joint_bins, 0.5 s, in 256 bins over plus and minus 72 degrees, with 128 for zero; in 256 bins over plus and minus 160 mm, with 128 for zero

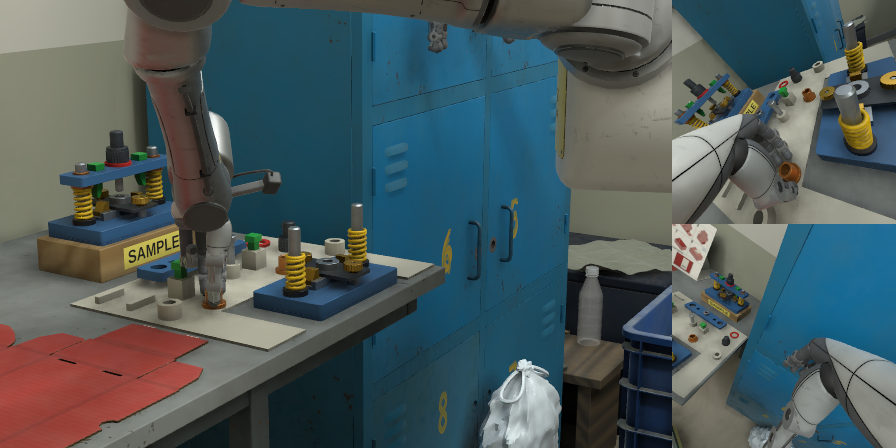R joints -30 74 70 131 -89 103 -141, 287 -456 312, -10 12 -99, 94 -31 -14, 104, tips 9 -10 133, 25 112 135, 7 113 135, -11 113 131. L joints 94 38 -127 105 9 -9 90, 567 -9 23, 0 0 -100, -39 92 0, 31, tips 15 -27 134, 26 -74 136, 7 -75 135, -11 -43 71. Torso joints 706. Camera 89 1317 466, 22 -94 -25, -97 -23 -1

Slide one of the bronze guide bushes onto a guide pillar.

128 128 128 128 128 128 128 255 128 128 128 128 128 128 128 128 128 128 128 128 128 128 128 128 128 128 128 32 129 122 128 128 136 127 128 135 128 128 128 128 128
